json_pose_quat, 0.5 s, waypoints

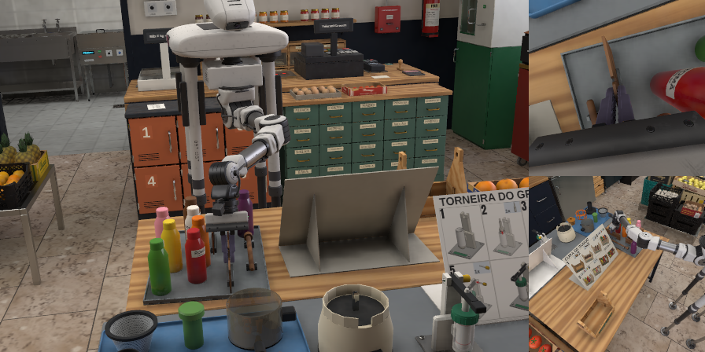R 968 -158 66, 34 -5 -94, -14 -99 0, 6. Base. Camera 2371 -331 776, -93 18 -33, 21 98 -4
{"arm": {"position": [0.968, -0.158, 0.066], "rotation": [0.012, 0.982, -0.067, 0.175], "gripper": 0.006}, "base": [0.000, 0.000, 0.000]}

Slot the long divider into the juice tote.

{"arm": {"position": [0.968, -0.158, 0.081], "rotation": [0.012, 0.982, -0.068, 0.176], "gripper": 0.000}}
